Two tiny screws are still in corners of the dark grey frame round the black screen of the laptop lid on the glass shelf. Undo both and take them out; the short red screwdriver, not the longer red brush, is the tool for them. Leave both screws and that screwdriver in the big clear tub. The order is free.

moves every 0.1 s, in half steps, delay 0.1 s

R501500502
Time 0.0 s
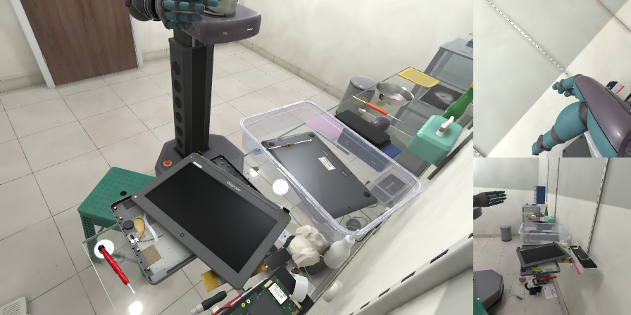C545 R488536404598490483481476405096t515488623i521606624m504606625r487607622l472604602e453472474

hold
Ri501500500r500489501l500498501
Ri502500500m501500500r500458494l502476507
Rm502500500r502437467l506446496
Rm502500500r503449447l507439468
Ri501500500r502476456l505461455
Rr501496479l501489465
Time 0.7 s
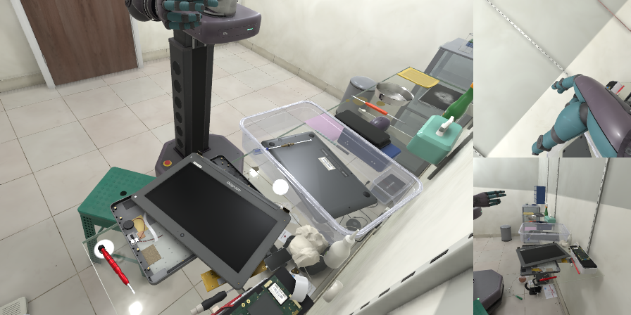C545 R488536404598490483481477405096t515488623i523606624m506606625r489543591l477550598e453472474

Rl500501483
Rr500500498
R500498500r500501496l501500497
R498502494501500502500
R494508482501498504500r500500498
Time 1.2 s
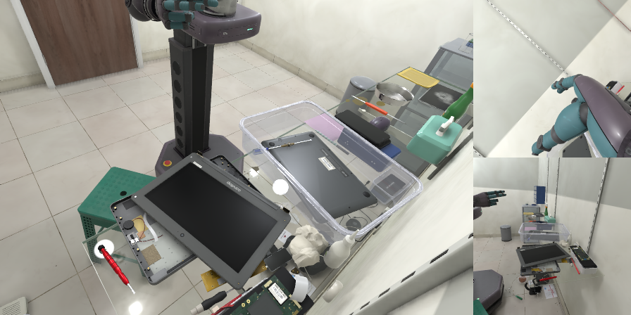C545 R488536404598490483481477405096t515488623i524605624m506606625r490540569l479539560e453472474

R488516469503498508500r500500499
R482522453507498512500
R477530437509498515500
R470536422510498520500
R463544407511498524500
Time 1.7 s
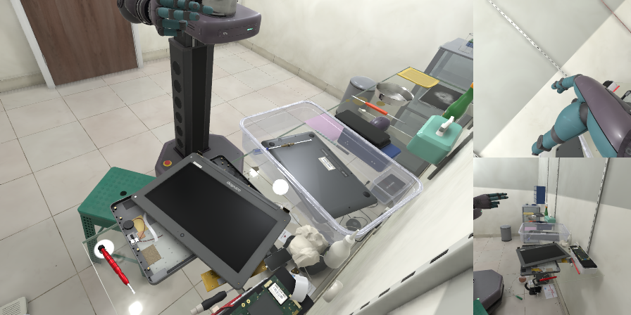C545 R486540397599496485484479404096t515488623i524605624m506606625r490540566l479539560e452475471

R456548395514500527500
R452552383513504530500
R448552374514508535500
R444552366513510536500
R439550360512512539500
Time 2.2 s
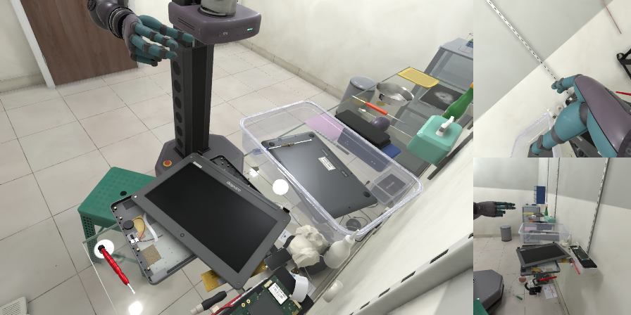C545 R477551375598516485488484402096t515488623i524605624m506606625r490540566l479539560e451482461

R439546355511516540500e503558439
R437538354509518541500e507558441
R440528354506522541500e512560443
R444518359502524539500e517560444
R449508362498526537500e521560446
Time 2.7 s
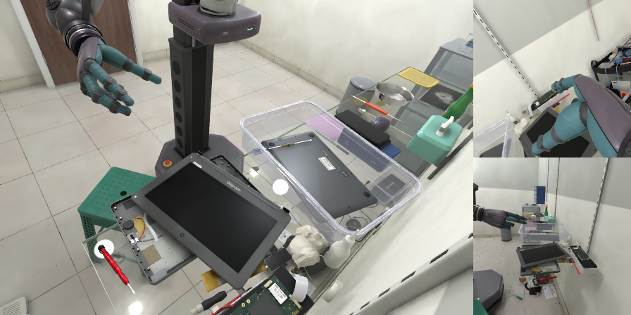C545 R465561346588542479483488402096t515488623i524605624m506606625r490540566l479539560e452494449

R455496370496526534500e524560449
R465488380493524533500e524558453
R472480392490524530500
R479474405488522527500
R486470417487520523500
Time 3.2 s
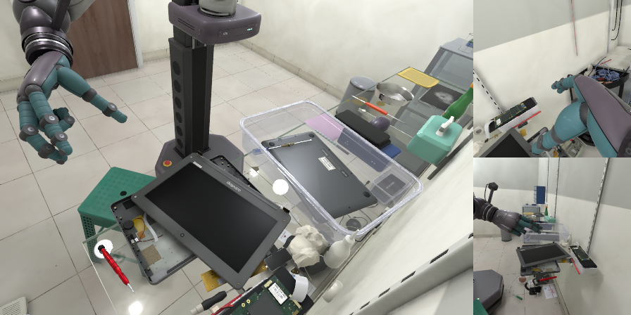C545 R456562319571561465471480406096t515488623i524605624m506606625r490540566l479539560e457506439

R493468432488516517500
R497470447488514514500
R501474462490510510500
R500482474493508508500
R502488486495504504500
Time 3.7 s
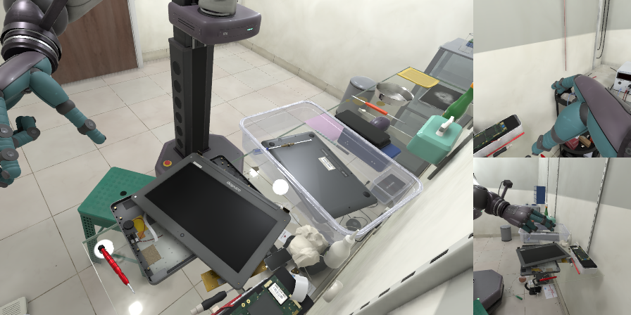C545 R454557304559566453464469412096t515488623i524605624m506606625r490540566l479539560e461514433

hold
hold
hold
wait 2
R499498506
R501496507
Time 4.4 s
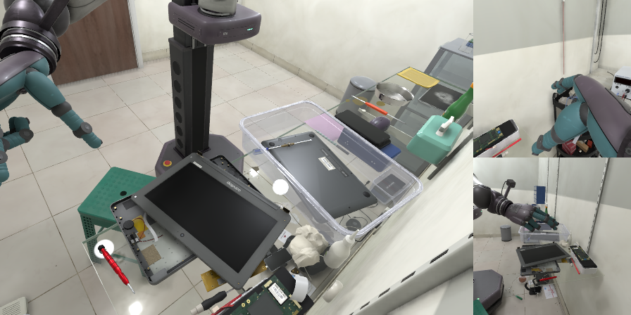C545 R454556302557566451463466413096t515488623i524605624m506606625r490540566l479539560e462515433

hold
R501494507
hold
hold
hold
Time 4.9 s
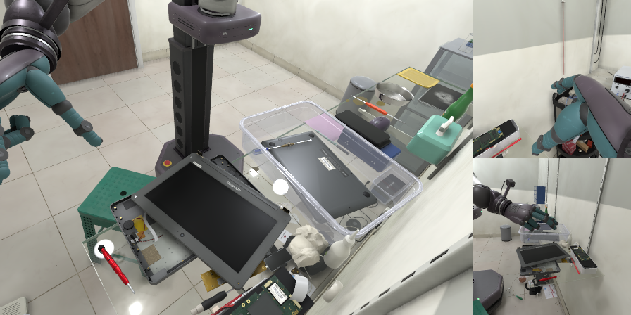C545 R454555302557566451463466413096t515488623i524605624m506606625r490540566l479539560e462514433

hold
R501504504
R501514504e497518500
R500530503e497534500
R500546503e497548500
R500556503e497554500
R501556504e497556500
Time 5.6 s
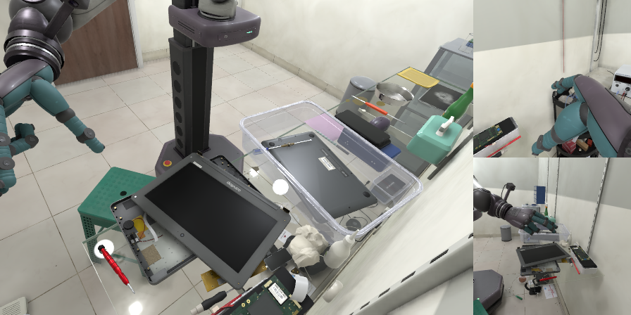C545 R454560302557566451463466413096t515488623i524605624m506606625r490540566l479539560e461518433

R501558504e499558498
R501552504e500556500
R501550502e500556500
R501548502e500554500
R500546503e500552500
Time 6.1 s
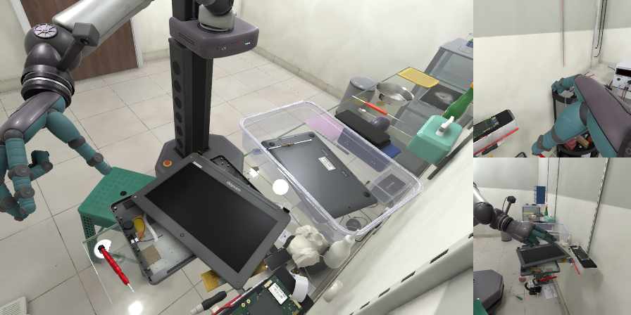C545 R454571302557566451463466413096t515488623i524605624m506606625r490540566l479539560e461529433

R501546504e500552500
R501552504e500556500
R501554504e500558500
R500556503e502560499
R500552503e502558499
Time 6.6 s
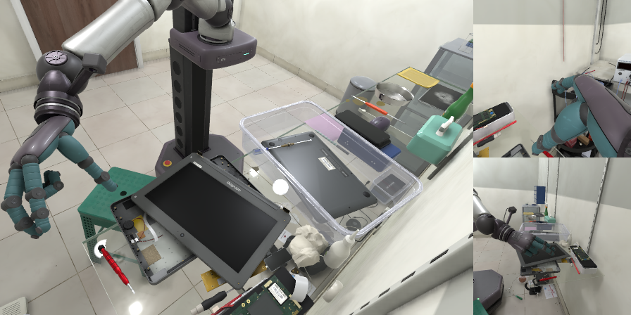C545 R454582302557566451463466413096t515488623i524605624m506606625r490540566l479539560e461539433

R500552503e502556499
R501548504e500554500
R501550504e500556500
R501550504e500558500
R500546503e503558500
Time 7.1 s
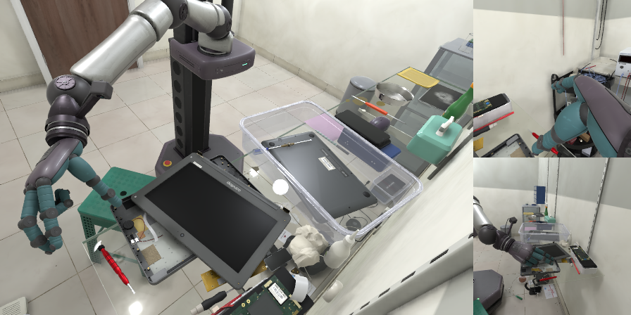C545 R454593302557566451463466413096t515488623i524605624m506606625r490540566l479539560e461550433

R501536502e503548500
R501520502e502532499
hold
hold
hold
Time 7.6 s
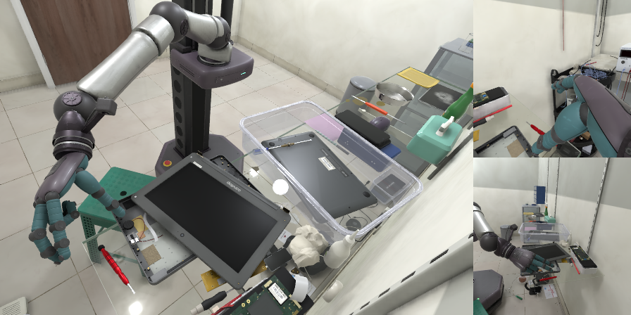C545 R454600302557566451463466413096t515488623i524605624m506606625r490540566l479539560e462559433

R500506503t500502501i500497501m500498500
R498512504t500512501i500485501m500488500
R498524504t500511501
R498536507500502500500t500513501i500489500m500488500
R498548507t500512500i500490500m500488500
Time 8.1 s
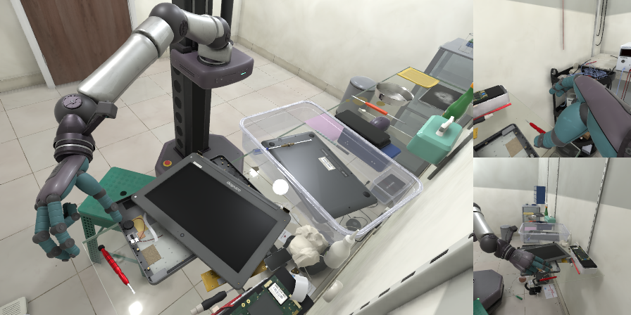C545 R453602302557566451463466413080t515499624i524591626m506595625r490540566l479539560e461559433

R496556505t500512500i500489500m500488500
R496556505t500511500i500489500m500488500
R496552505500502500500t500511500i500489500m500488500
R496540505t500510500i500488500m500488500
R496528505t500509500i500487500m500488500
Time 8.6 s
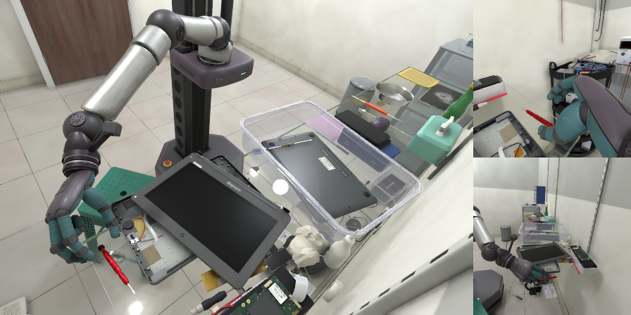C545 R453613303556566450462467414045t515516625i524575626m506577625r490540566l479539560e459563432

Rt500510500i500494500m500488500
Rt500510500i500493500m500495500
Rt500506500m500495500
Rt500508498i499492498m500495498r500500499l500500499
Rt500503500i500499500m500497500
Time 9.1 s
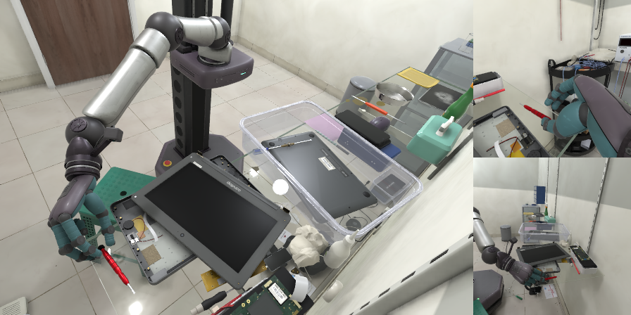C545 R452616303556566450462467414020t515528625i524563626m506564626r490540566l479539560e458565432

Rt501509498i500496499m500496499
R502500503t500501500i500501500m500499500
R501502502t500499500i500502500m500501500
R500506503t499496501r500500501l500500501
R500510503
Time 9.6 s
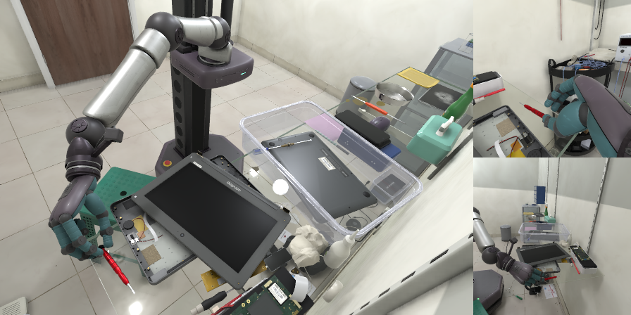C545 R453617303556566450462467414013t515533624i523561625m506561625r490540566l479539559e458565432

R501514504
R501518504
R501516504
R498512504
R500510503
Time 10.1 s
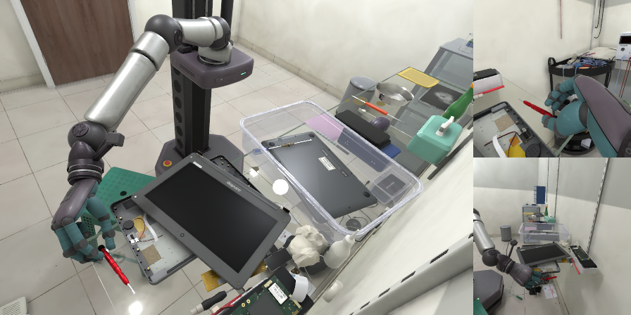C545 R452619303556566450462466414015t516532624i523562625m506562625r490540567l479539560e458566432

R500508503
hold
Rt496497501
Rt495496501
Rt494495501
Rt495501501i500496500m500496500
Rt496502500
R501506502t497503500i500495500m500496500
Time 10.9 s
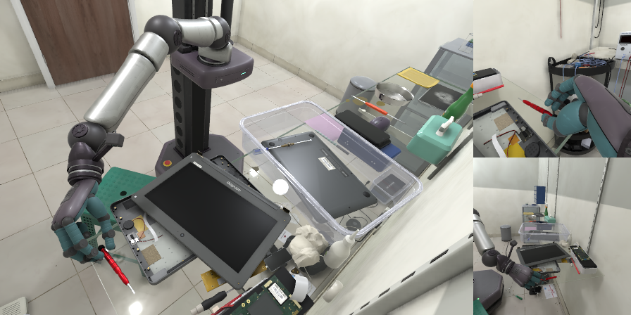C545 R452620304556565450462467414013t518534624i524562625m506561625r490540567l479539560e457567432

Rt497504500i500495500m500496500
Ri500495500m500496500
Rt498503500i500495500m500495500
Rt498498500i500495500m500499500
Rt499502499i500500499m500499499r500500499l500500499
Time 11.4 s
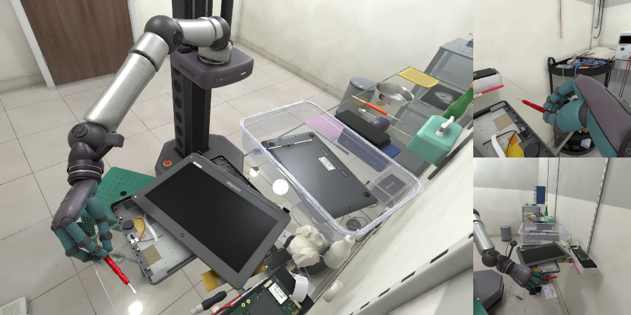C545 R452620303556565449462466414002t517539624i524554626m506557626r490540567l479539560e457567432

Rr500500498l500500498
Rt499503499i500501499m500497499r500500497l500500497
hold
hold
R498504507500502500500t499502500r500501499
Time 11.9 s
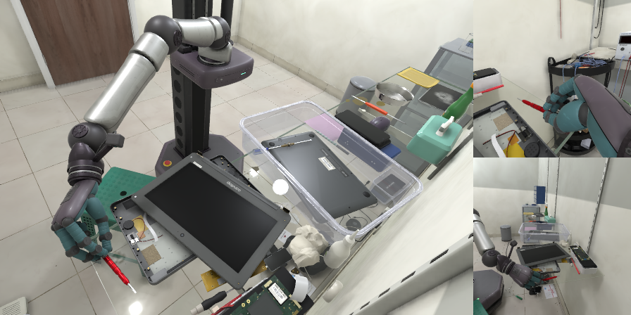C545 R452620303556566449462466414001t517540624i524553624m507558625r490540564l478539557e457567432

R493504511500504500500
R485504519500510500500
R475504527500516500500
R469502534501520502500
R470502536501520502500
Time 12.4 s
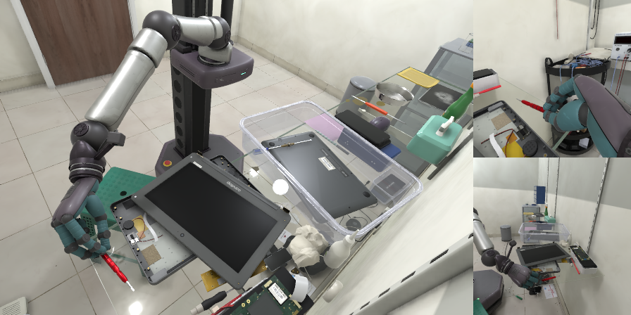C545 R450620305554565447458466416000t517540624i524553624m507558626r490541563l478539557e456564434

R476504531503518500500
R483504523
R489504516
R495504509501504502500
hold
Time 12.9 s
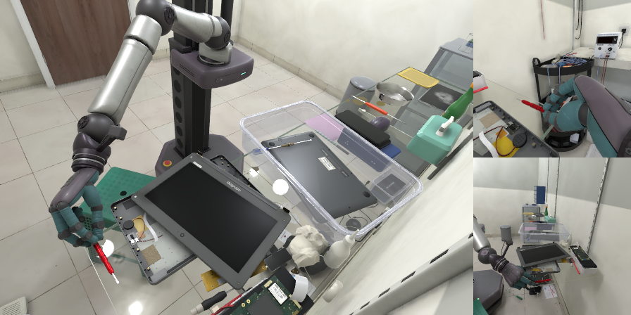C545 R446620310548565442450466420000t517540624i524553624m507558626r490541563l478539557e451557438

hold
hold
hold
R500498503500500500500
hold
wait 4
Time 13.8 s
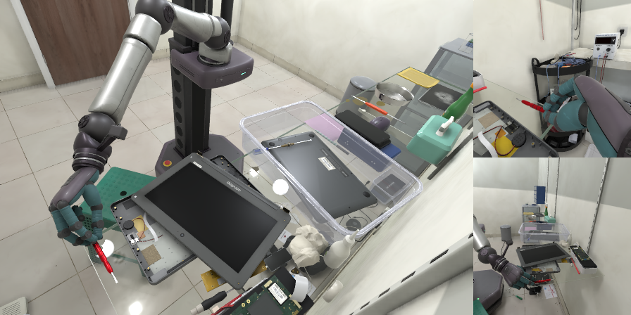C545 R445620310547566441449466421000t517540624i524553624m507558626r490541563l478539557e451557438

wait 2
R501498502t500501499m499497499
Rt500501500m500499500
Rt500499500i500501500m500501500
Rt500497500i500504500m500504500
Rt500493500i500506500m500506500
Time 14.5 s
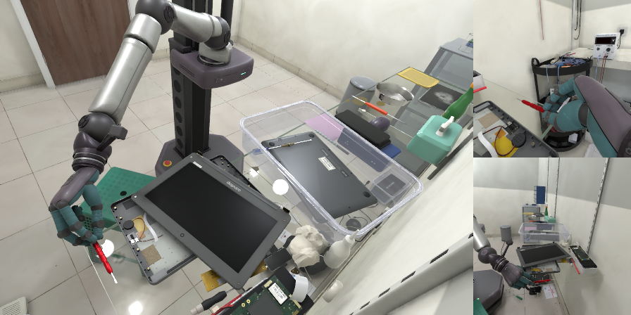C545 R445620310547566441449466421001t517539624i524553624m507558626r490541563l478539557e451556438

Rt499491500i500507501m500506500r500500502l500500501
Rt498490500i500505501m500502500l500500502
Rt497491501i500504501r500500502
Rt496492500r500500502
Rt496493501l501500501
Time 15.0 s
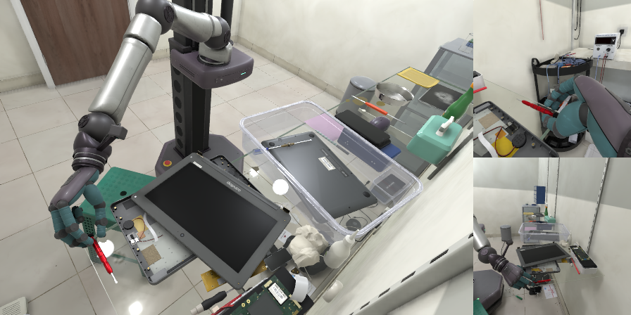C545 R445619310547566441449466421015t517532623i524562625m507563626r490541565l478539559e451556438

Rt495493501
hold
Rt495494502
hold
Rt495494502
R501500502
R503494500503502500500t495494501
R505488496511506501500t494494501
R509480493520512502500
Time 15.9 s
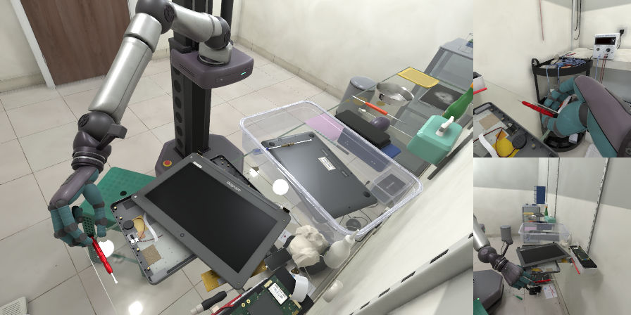C545 R445619310547566441449466421017t516531625i524562626m507563626r490541566l479539559e452556438

R510478490526516505500
R508478491529522505500t498497500
R505476491532524506500t502502500
R505476491535526506500t504505499
R507476489536528507500
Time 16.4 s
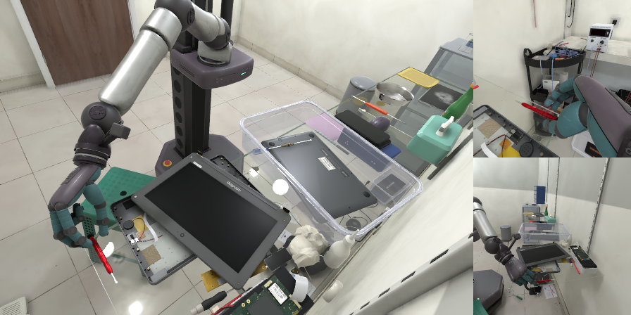C545 R447617308540576449442478422021t511526625i524562626m507563626r490541566l479539559e468552434

R507478489537530509500
R507480489537530509500t501501500
R505482491536528507500
R505486494533526507500
R503492498525520506500
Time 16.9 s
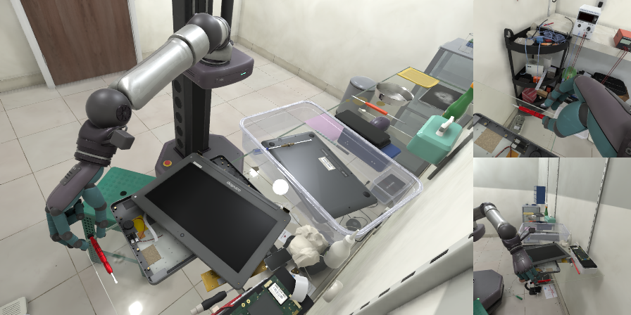C545 R448613306527589465429494430017t514531625i524562626m507563626r490541566l479539559e485563427

R504498502518514504500
R504498505508508501500
R502498506
hold
hold
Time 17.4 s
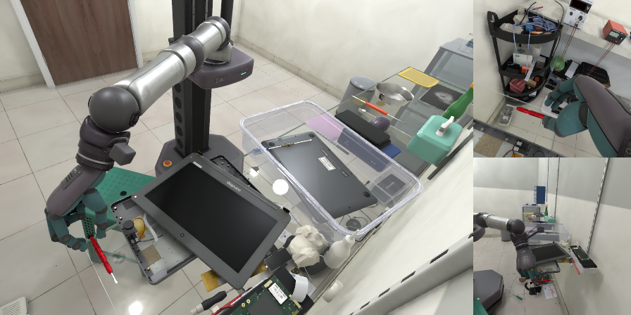C545 R448613306521594474422500437017t515531625i524562626m507563626r490541566l479539559e474576426

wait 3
Rt500499500i500502500m500499499
Rt500491501i499512502m499494496
Rt500476502i498527502m498482478
Rt500466500i495534500m499482462
Rt501467498i496530497m499488460
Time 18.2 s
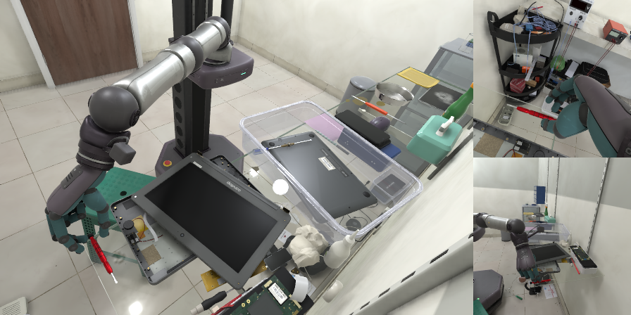C545 R448613306522594474422500437028t514522626i523575628m506554619r490541566l479539559e474576426

Rt501478496i497518496m500499473
Ri495508497m501500487
Rm501501494
hold
hold
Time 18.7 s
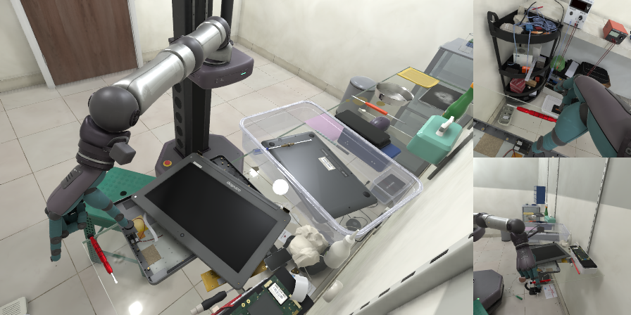C545 R448613306522594474422500437071t515488623i516606624m506543575r490541566l479539559e474576426

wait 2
R501504504t499511502i500494502
R501510502t500516500i500488502
R501520502t500516497
R501528502t500512492i500488497
R500528503t501513484i500490491
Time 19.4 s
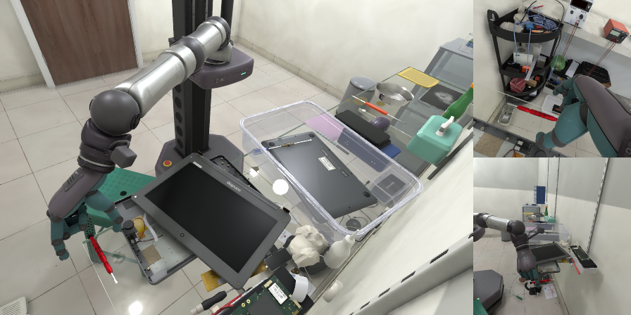C545 R448615306522594474422500437049t515505622i515594626m506544574r490541566l479539559e474576426

R502524503t501511486i501488484
Rt501512490i501489485
Rt500510497i501490491
R500500503t501512499i501490497
Ri502488500
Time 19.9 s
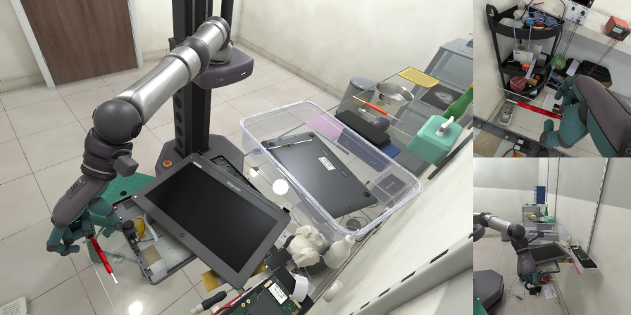C545 R448619305522594474422500437022t516522607i516575608m506544574r490541566l479539559e478576425

Ri501492500
Ri501495500
Rt500497500i500497500
Rt500499500
Rt500501500
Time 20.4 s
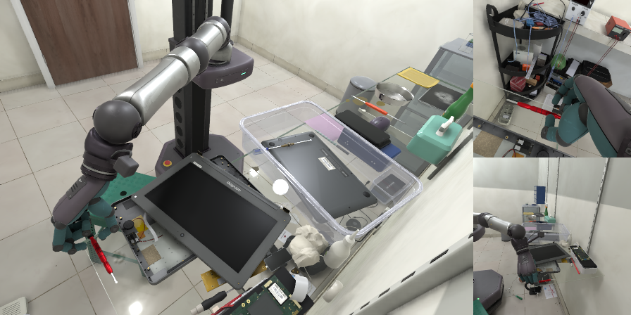C545 R448619305522594474422500437011t517528606i518564608m506544574r490541566l479539559e477576425

Rt500500499i500498499
Rt500504498i501494497m500500498r500500498l500500499
Rt500501500i500498499m500499500r500499500l500500501
Rt500504499i500497499m500500499r500500499l500500499
Rt500500501i499503501m500500501r500500501l500500501
hold
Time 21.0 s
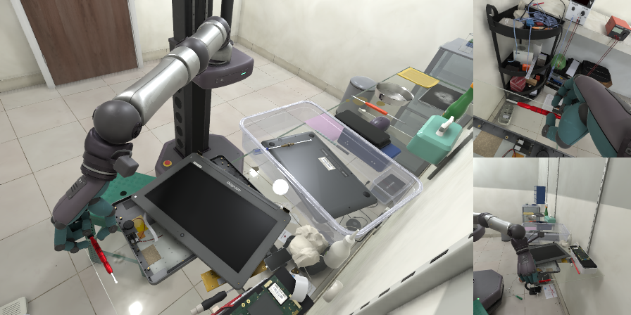C545 R448619305522594474422500437005t517532605i518560607m506543573r490540565l479539559e477576425

hold
R500500503500498500500m500500501
R500506503500496500500
R498514504500492500500
R500518503498488501500
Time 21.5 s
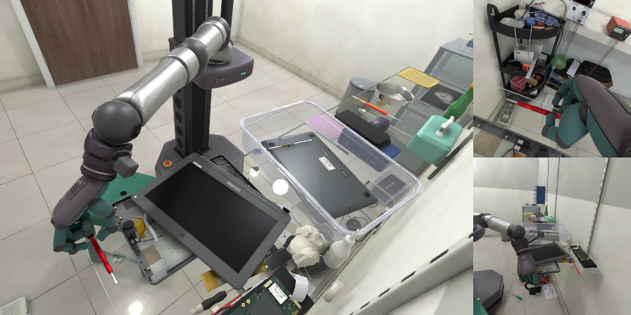C545 R448620305522594474423500436007t517531606i518563607m506543574r490540566l479539560e477577425

R500516503498488501500
R500514503500490500500
R500508503500494500500
hold
hold
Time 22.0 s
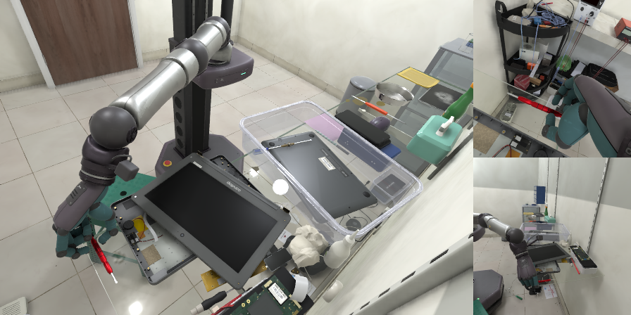C545 R448623305524594475427500431007t517531606i518563607m506543574r490540566l479539560e477577425

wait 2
R500500503
R500502503
R500504503
hold
R501504504
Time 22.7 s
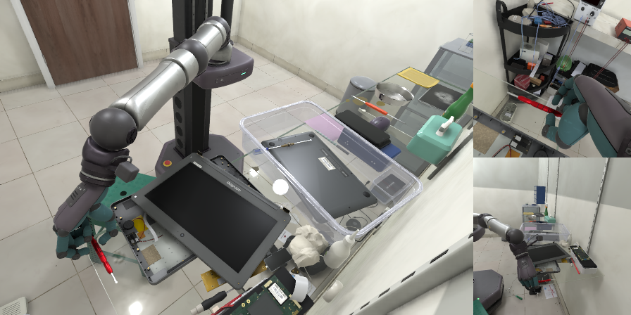C545 R448624305523594475428500431007t517531606i518563607m506543574r490540566l479539560e477578425

R501504504
R501504504
R501502502
R501504502
R500506503
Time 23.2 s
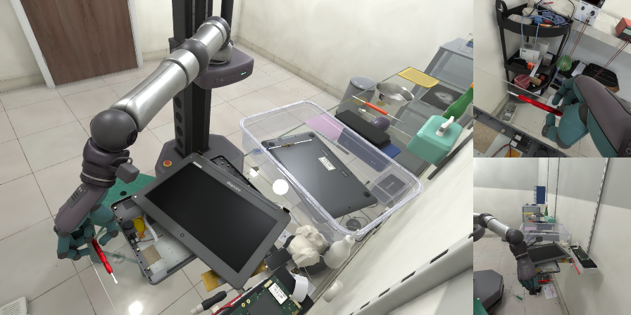C545 R448625305524594475428500431007t517531606i518563607m506543574r490540566l479539560e477577425

R500498503
Rt500499501
hold
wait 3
Rt500503501i500497500
Rt500505500i501495500
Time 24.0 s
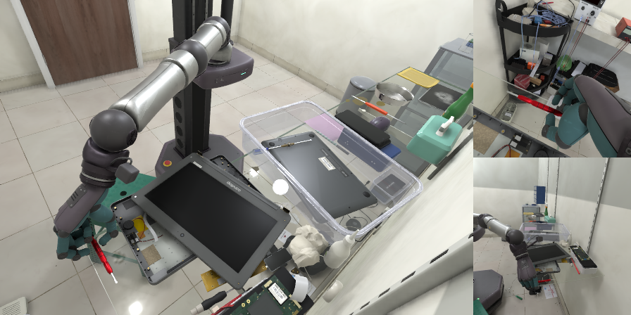C545 R448625305524594475428500431007t518531606i518563607m506543574r490540566l479539560e477578425

hold
Ri501495500
Ri500495500
Rt500497500i500499500
R501500504t500500498i500498498m500500498r500500498l500500498
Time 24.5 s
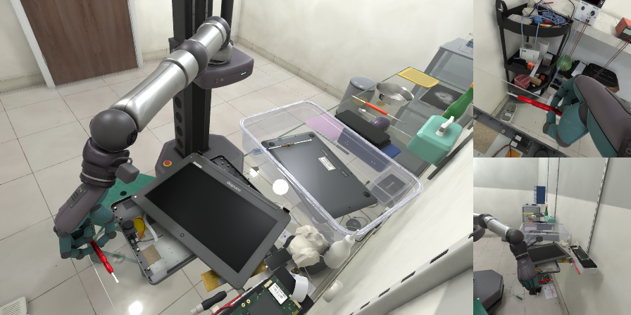C545 R448625305523594475428500431000t518535606i518557608m506543574r490540566l479539560e477578425

Rt500502498m500500497r500500497l501500497
R501500504t500504499i500497499m500500497
R501500502m500500497r500500497l501501497
Rm500500497r500500497
R500502503t500503499m500500497l500500498
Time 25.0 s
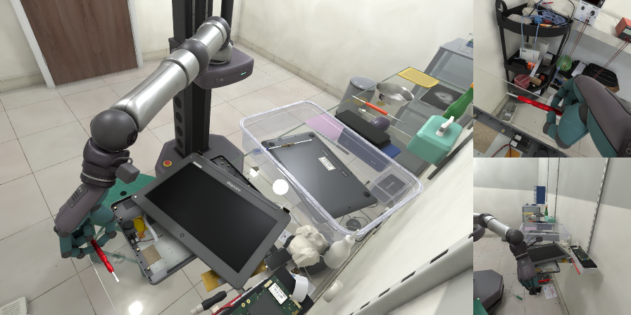C545 R448625305523594475428500431000t518535606i519557607m506544570r490540562l479540556e477578425

Rm500500497r500500497l500500498
Rm500500497l500500498
hold
Rm500501498r499501498l500501498
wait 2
Ri500497499m500500499r500502499
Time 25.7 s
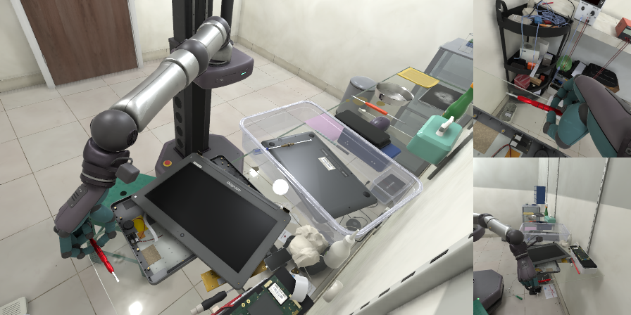C545 R448625305523594475428500431000t518535605i519556607m506545565r490542557l478541552e477578425

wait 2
R500498503
R500494503
R500486503
R501478504
R501470504
R501468504t500503499
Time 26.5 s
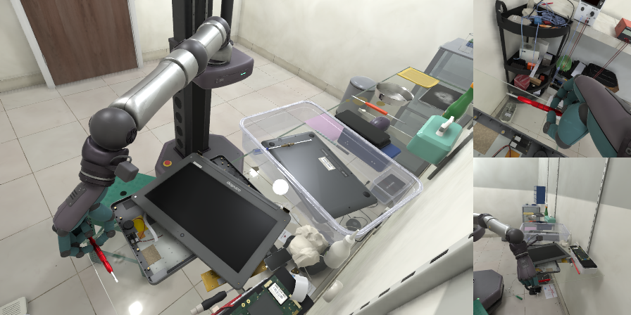C545 R448623305523594475428500431000t518535606i519556607m506544564r490543557l479541552e476578425

R501472504t500502500m500500501r500499501l500500501
R500480503m500500502r500499502l500500502
Rm500500503
Rr500500502
hold
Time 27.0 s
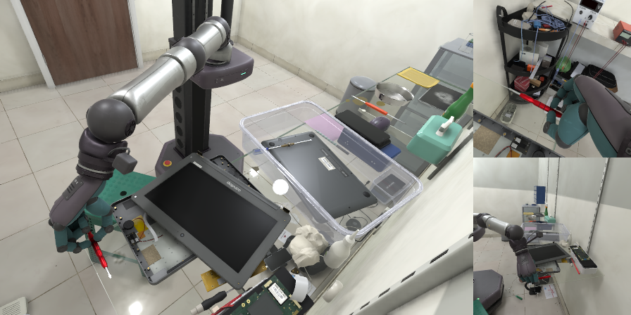C545 R448619305523594475428500431000t518535606i519556608m506544567r490542559l478541554e475577425

R501496504
hold
hold
hold
hold
R500484510t501504498i501496498
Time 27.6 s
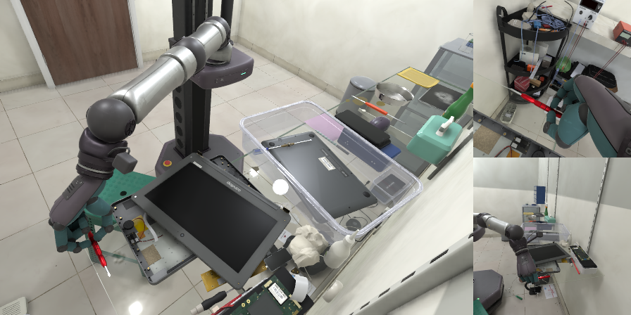C545 R448619305523594475428500431000t518535606i519556608m506544567r490542560l478541554e475576425

R502470522t501505497i501495498m500500498r500500498l501500499
R504444538m500500497l500500498
R505430552501496504500t500506497r500501497l500501498
R506430551500490513500i501495497m500501498l500501498
R509444544500482520500m500501498
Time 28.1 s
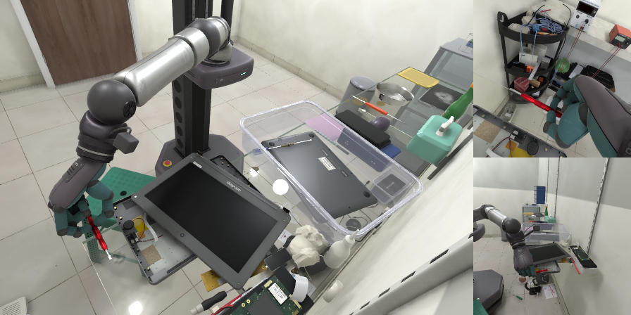C545 R448611310523594475428499430000t518536606i519556608m506544564r490542557l478541552e484564427

R509462531498474527500
R509472521499470531500
R509480515499466534500
R510482513499466534500
R508484514500466536500
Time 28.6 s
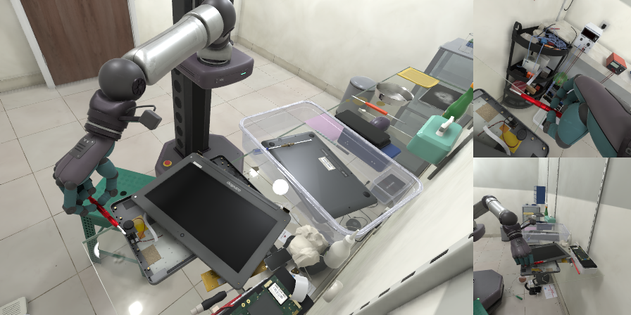C545 R449604316509597477444486418000t518536606i519556608m506545563r490543557l478542551e493551432

R510482513497466535500
R510482513497466535500
R511484514497466535500
R508484514497466535500
R510484513500466536500e497466522
